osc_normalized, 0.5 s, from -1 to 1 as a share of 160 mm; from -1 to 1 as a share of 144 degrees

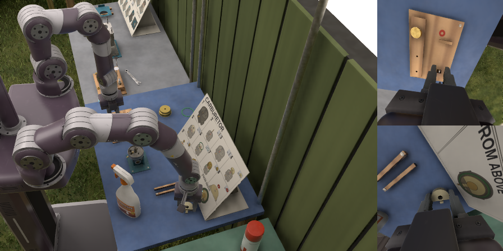R 507 -198 16, -1 0 -100, 98 -22 -1, 43. L 244 260 49, 1 1 -100, -98 -20 -1, 21. Base. Camera 376 -925 1292, 11 66 -75, 99 -13 3

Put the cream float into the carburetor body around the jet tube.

[-0.004, 0.007, 0.114, -0.003, 0.000, 0.000, 0.18, 0.000, 0.000, 0.000, 0.000, 0.000, 0.000, 0.56, 0.000, 0.000, 0.000]
